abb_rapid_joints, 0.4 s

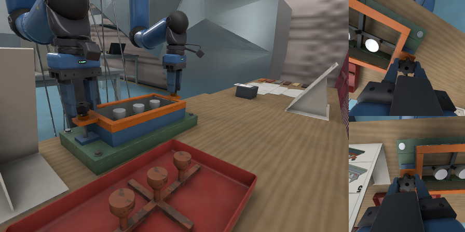R joints 7 -15 118 0 -103 170, 340 -247 132, 0 0 -100, -6 100 0, 42. L joints -22 -7 111 0 -104 -149, 369 102 133, 0 0 -100, -17 99 0, 42. Torso joints 816. Base. Camera 754 -464 279, -52 78 -36, 82 57 5
T_ROB_R: MoveAbsJ [7.0,-14.7,117.7,0.1,-103.0,169.8], vmax, fine, tool0;
T_ROB_R: g_MoveTo 42.1;
T_ROB_L: MoveAbsJ [-21.7,-6.8,110.8,-0.3,-104.0,-148.5], vmax, fine, tool0;
T_ROB_L: g_MoveTo 42.1;
Set_torso [815.6];
Set_base [0.0,0.0,0.0];

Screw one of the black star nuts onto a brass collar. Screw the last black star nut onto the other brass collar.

T_ROB_R: MoveAbsJ [7.0,-14.7,117.5,0.2,-102.8,169.8], vmax, fine, tool0;
T_ROB_R: g_MoveTo 56.1;
T_ROB_L: MoveAbsJ [-21.7,-6.9,110.5,-0.2,-103.5,-169.8], vmax, fine, tool0;
T_ROB_L: g_MoveTo 56.1;
Set_base [0.1,0.0,0.0];
